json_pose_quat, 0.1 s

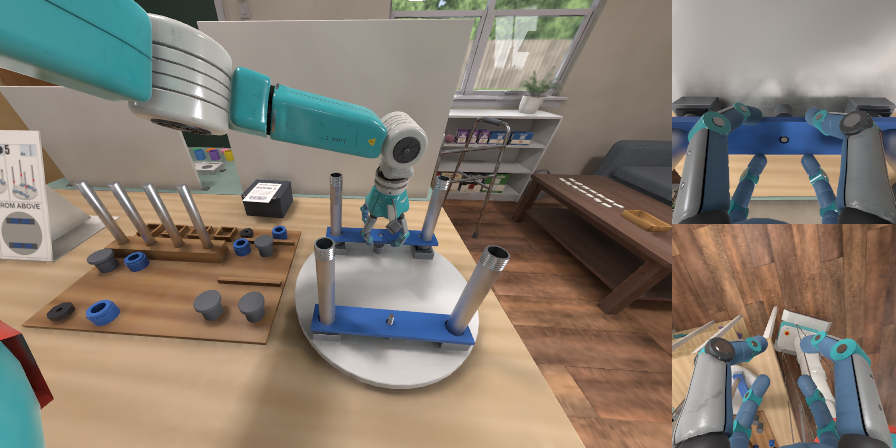R 299 -401 1191, 0 0 -100, -87 49 0, 46, tips 0 -30 123, 30 0 123, 0 30 123, -30 0 123. L 541 171 860, 13 8 -99, -95 29 -10, 57, tips 0 36 123, 36 0 122, 0 -35 123, -35 0 123. Base. Head 32 36. Camera 150 46 1174, 69 43 -59, 53 -85 0
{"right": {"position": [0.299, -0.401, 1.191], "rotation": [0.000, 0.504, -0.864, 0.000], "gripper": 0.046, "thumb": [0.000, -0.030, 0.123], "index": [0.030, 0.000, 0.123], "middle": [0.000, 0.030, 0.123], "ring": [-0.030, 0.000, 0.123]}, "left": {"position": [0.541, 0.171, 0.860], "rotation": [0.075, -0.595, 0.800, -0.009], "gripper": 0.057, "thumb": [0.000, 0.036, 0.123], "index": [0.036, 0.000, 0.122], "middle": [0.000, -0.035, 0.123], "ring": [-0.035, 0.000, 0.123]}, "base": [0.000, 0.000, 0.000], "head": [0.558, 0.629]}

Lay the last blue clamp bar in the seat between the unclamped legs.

{"right": {"gripper": 0.047}, "left": {"position": [0.541, 0.171, 0.855], "gripper": 0.042, "thumb": [0.000, 0.019, 0.117], "index": [0.013, 0.000, 0.115], "middle": [0.000, -0.011, 0.114], "ring": [-0.012, 0.000, 0.114]}}
